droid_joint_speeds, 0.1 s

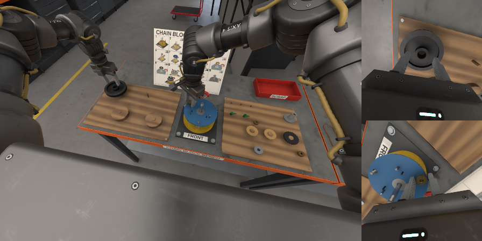R joints 110 -13 -126 81 -52 25 -134, 518 45 104, 0 0 -100, 64 77 0, 33. L joints 100 41 -128 59 -67 22 -72, 599 507 74, -1 0 -100, -3 -100 0, 58. Torso joints 795. Base. Camera 117 13 588, 51 10 -86, 19 -98 0

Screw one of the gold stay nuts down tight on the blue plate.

[0.13, -0.09, -0.26, 0.07, 0.34, 0.13, -1.51, 0.82, 0.00, -0.01, 0.00, -0.01, 0.00, 0.00, 0.00, 0.47, 0.000, 0.000, 0.000, 0.00]
